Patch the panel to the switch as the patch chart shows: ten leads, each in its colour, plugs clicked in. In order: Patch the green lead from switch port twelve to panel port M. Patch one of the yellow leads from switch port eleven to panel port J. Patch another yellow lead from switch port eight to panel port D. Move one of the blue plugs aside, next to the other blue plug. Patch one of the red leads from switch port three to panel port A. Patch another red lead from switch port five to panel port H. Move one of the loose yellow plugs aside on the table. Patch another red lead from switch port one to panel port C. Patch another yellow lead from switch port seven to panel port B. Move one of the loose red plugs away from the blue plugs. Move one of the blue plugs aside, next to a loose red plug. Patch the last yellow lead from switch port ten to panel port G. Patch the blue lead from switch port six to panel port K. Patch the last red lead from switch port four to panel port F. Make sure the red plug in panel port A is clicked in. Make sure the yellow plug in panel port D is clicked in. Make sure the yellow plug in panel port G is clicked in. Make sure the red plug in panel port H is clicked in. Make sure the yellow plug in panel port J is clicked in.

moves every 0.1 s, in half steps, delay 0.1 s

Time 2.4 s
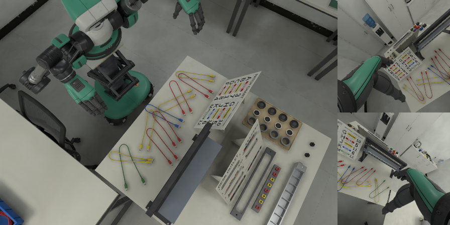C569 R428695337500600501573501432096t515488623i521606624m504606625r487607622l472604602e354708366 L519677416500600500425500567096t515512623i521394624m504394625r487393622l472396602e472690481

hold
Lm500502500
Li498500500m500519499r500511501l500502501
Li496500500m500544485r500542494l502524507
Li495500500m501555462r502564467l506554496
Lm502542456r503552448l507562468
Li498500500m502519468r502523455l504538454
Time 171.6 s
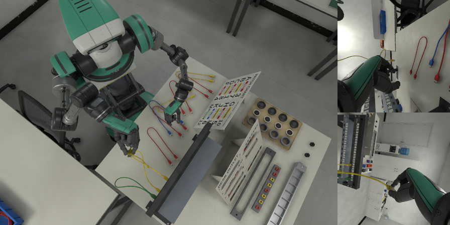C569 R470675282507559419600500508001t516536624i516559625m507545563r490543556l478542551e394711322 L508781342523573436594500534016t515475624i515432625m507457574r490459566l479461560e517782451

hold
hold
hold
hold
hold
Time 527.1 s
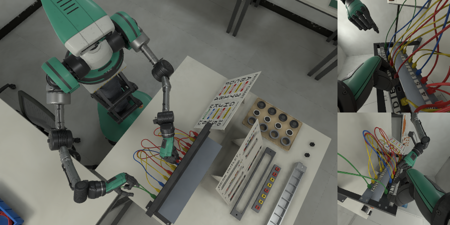C569 R463750255569560458552500586016t515525624i515568626m507544574r490540566l479539560e372752311 L510759288560567456558502581001t517465624i516443626m507455563r490457557l478458551e493753406

L530506493
L534506491
L534506491
L534506493
hold
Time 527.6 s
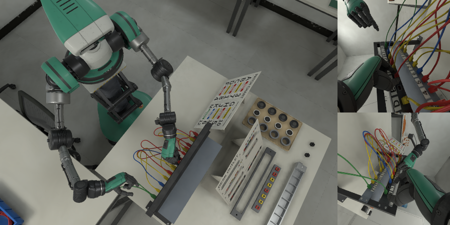C569 R463750256569560458552500586016t515525624i515568626m507544574r490540566l479539560e372752311 L512759287559567456559502581000t519464623i517443626m507455563r490457556l478458551e493751405

hold
hold
hold
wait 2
L521506497
L512504498t500474489i504528486
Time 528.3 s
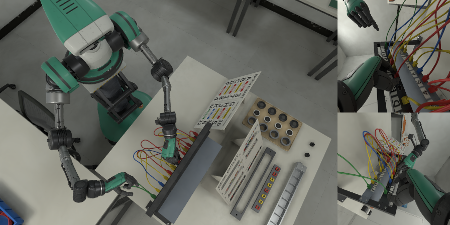C569 R463750256569559458552500586016t515525624i515568626m507544574r490540566l479539560e372752311 L512759287559567456559502581000t519464623i517443626m507455563r490457556l478458551e493751405

L506502499t500491497i501510496
L504500501t500501500i500499500
L504500501t500501500
Lt500502500i500499500
Lt500502500i500499500
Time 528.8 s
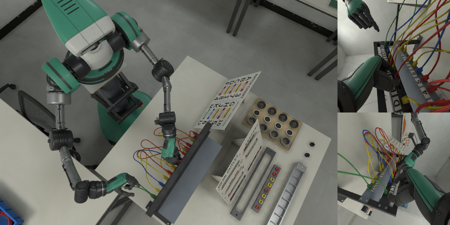C569 R464750255569560458552500586016t515525624i515568626m507544574r490540566l479539560e373752311 L512759287560567456558501581004t519467624i517440626m507455563r490457556l478458551e493752406

R502498502500498500500 L502500500t499505500i499494500m500500502r500501501l500501501
R507500507 L495494503t498505500i499494499m500501505r500501502l500500503
R514500516 L488488510t497502500i498494499m500501504r500502506l501502505
R525502531 L478478521t497501500i498495499m500503505r500501504l500501503
R537502547500498502500 L476472533502502500500i499499500m500502504r500503504l501502505
R550504565 L486474546504506503500r500502504
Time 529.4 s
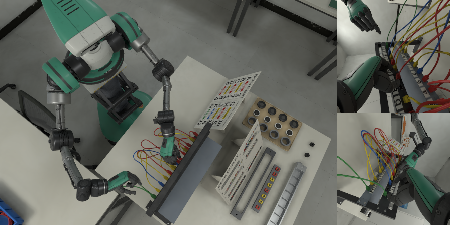C569 R467751258569560459551500586016t515525624i515568626m507544574r490540566l479539560e373753311 L510757289560567456558501582011t516471624i515434625m507457568r490459561l478460555e494752407

R558502579 L506484562505510505500m499500502l501501503
R561502585 L527496580507512507500m499499502l500500502
R559500587 L544502592505510505500r500500502
R551496581500500498500 L551504598502506500500r500499501l500500501
R541494570500502498500 L551506598497500495500m500499502r500499501
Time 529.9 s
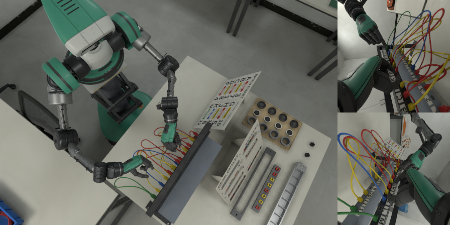C569 R481752276568561459550501586016t515525624i515568626m507544574r490540566l479539560e376758313 L512754305555570454564501577011t515472624i515433625m506458572r490461565l478461559e502757418

R528494551 L544510588494494489500
R517496533 L538512575490490486500
L537512549490488486500m500499501
R501500504 L537510524494490489500
L537504498497494493500
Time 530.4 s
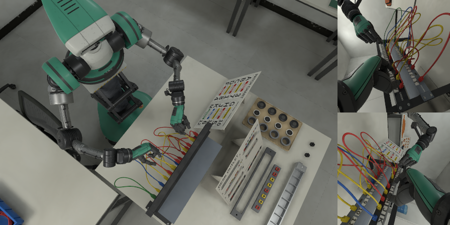C569 R487750288569560459551501586016t515525624i515568626m507544574r490540566l479539560e379760314 L523756325562562453560501580012t515472624i515433625m506457574r490460566l479461560e508765438

L537500486
L527496482
L516496488
L505498495
hold
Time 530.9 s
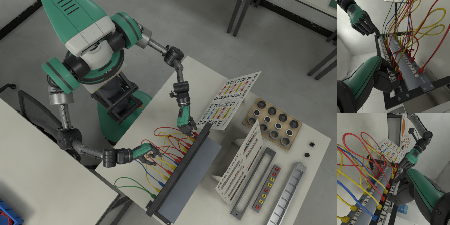C569 R487751288569560459551500586016t515525624i515568626m507544574r490540566l479539560e379760314 L531756323565560454558500582012t515472624i515433625m506457574r490460566l479461560e508764437

hold
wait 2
L502502498
L505508497
L505514493
L505518493
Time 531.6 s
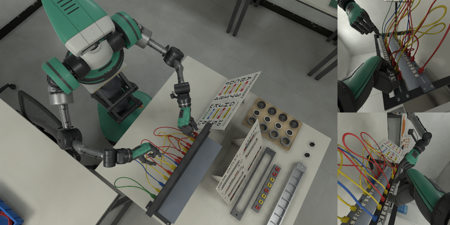C569 R487751288569560459551500586016t515525624i515568626m507544574r490540566l479539560e379760314 L532757322565560454558500582012t515472624i515433625m506457574r490460566l479461560e508764437

L505516493
L505516495
Li500499501
hold
Li500497501
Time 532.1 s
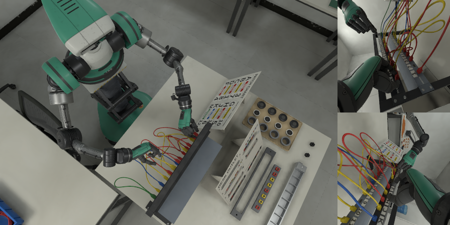C569 R487751288569560459551501586016t515525624i515568626m507544574r490540566l479539560e379760314 L533759321565560453558500581010t515472624i515437625m506457574r490460566l479461560e508764436

Lt499497501i500502501
Li500504500
Lt500496500
Lt500494500i500505500
Lt500499500
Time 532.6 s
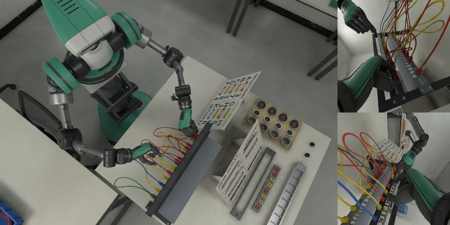C569 R487751288569560459551500586016t515525624i515568626m507544574r490540566l479539560e379760314 L533760321565560453558500581006t515469625i516441625m506456574r490460566l479461560e508765436

Li500504500
Lt501491497i501507497
Lt503475490i504521490m500500497r500500498l500500498
Lt505462482i507532481r500500497l501500497
L500500500t506460479i508535478m500500497
L500500500t505461480m500500497r500500497l501499497
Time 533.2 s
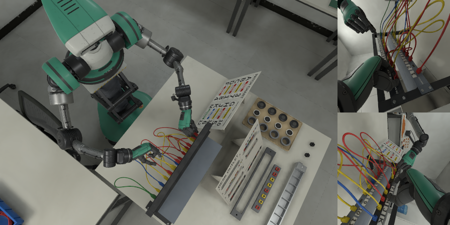C569 R487751288569560459551500586016t515525624i515568626m507544574r490540566l479539560e379760314 L533760321565560454558500582001t515466624i517444625m506456572r490460564l479461558e508765436

L504500499m500500497r500500497
L509500497t506462480m500500497l500500498
L513500496m500500497r500500497l500500498
L517500495
L519502495m500500497r500499497l500499498
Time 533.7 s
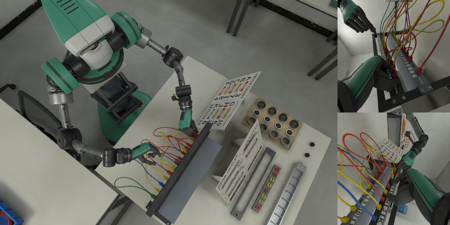C569 R487750288569560459551500586016t515525624i515568626m507544574r490540566l479539560e379760314 L533760320565560453558500581001t515466624i516444625m506456567r490460559l479460554e508764436

L517502495
Lm500500497l500499498
Lt505463481r499499499
hold
Lm500499498r499499499l500499499
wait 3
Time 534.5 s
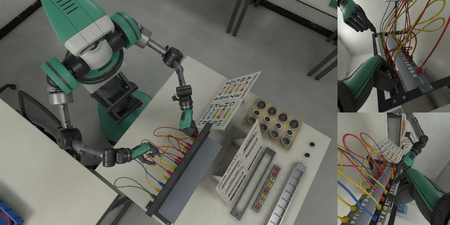C569 R487750288569560459551500586016t515525624i515568626m507544574r490540566l479539560e379760314 L534760320565560453558500581001t516466624i516444625m506455562r490458556l478458551e508764436

L511502498
L506500499t503471487i506528485r500499500
L504500499t501490497i502510496
L502500498t500501500i500499500r500501500
Lt500501500i500499500r500501500
L502500498t500502500i499499500
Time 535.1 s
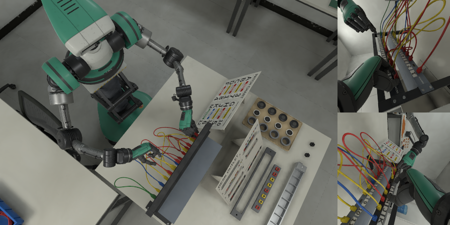C569 R487751288569560459551500586016t515525624i515568626m507544574r490540566l479539560e379760314 L534760320565560454558500582004t516467624i516442625m506455562r490458556l478458551e508764436

Lt500502500i499498500
R500500498 L502498498t500503500i499497500
R494500489 L502492500i499496500
R486500477 L500484498i499495500m500500501l500500501
R469500456 L491474490i499494500m500500502r500501504l500501501
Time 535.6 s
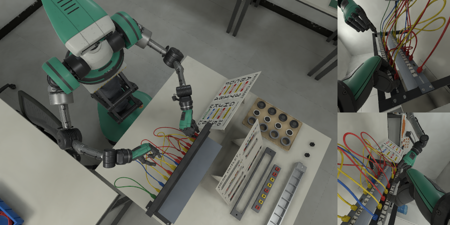C569 R487751287569560459551501586016t515525624i515568626m507544574r490540566l479539560e379760314 L534759320565560454558500581009t515471624i515439625m506455562r490459556l478458551e508764436

R455498440 L481472481i500497500m500501507l501502505
R447498428e473484490 L466480460i500499500m500501505r500501507l501502506
R451498429 L455492442m500501507l500501504
R461500443 L447498428m500499504r500500504l500500503
R474500463 L449500431500500500500
